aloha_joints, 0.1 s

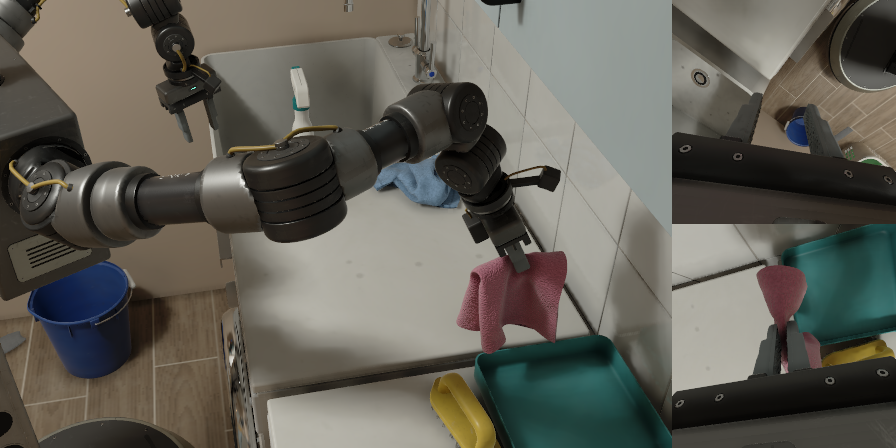R joints 132 59 -133 77 -69 5 -49, 589 -615 216, 38 -17 -91, -43 -90 -1, 9. L joints 122 14 -111 125 -65 11 108, 440 105 151, 14 0 -99, -99 0 -14, 48. Torso joints 703. Base. Camera -149 -1231 995, 45 66 -61, 82 -58 -3
[2.122, 0.250, -1.941, 2.173, -1.127, 0.186, 1.886, 0.44, 2.296, 1.028, -2.313, 1.349, -1.209, 0.096, -0.854, 0.08, 0.703, 0.000, 0.000, 0.000]

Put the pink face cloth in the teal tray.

[2.121, 0.249, -1.941, 2.173, -1.127, 0.186, 1.886, 0.44, 2.221, 1.015, -2.252, 1.193, -1.214, 0.114, -0.975, 0.04, 0.703, 0.000, 0.000, 0.000]
